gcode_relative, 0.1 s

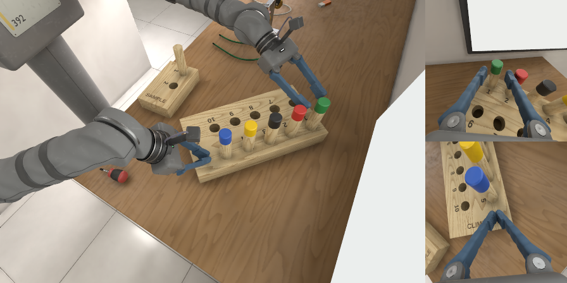R 683 -162 927, 36 43 -83, 61 -78 -15, 0. L 889 66 990, 81 -44 -38, -48 -88 1, 44. Camera 836 -376 1427, -26 45 -85, 92 39 -7

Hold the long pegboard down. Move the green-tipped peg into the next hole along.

T1 G91 G1 X0.3 Y0.1 Z-0.7 A0.0 B0.0 C0.0 S0.3
T2 G91 G1 X3.8 Y-1.6 Z-2.0
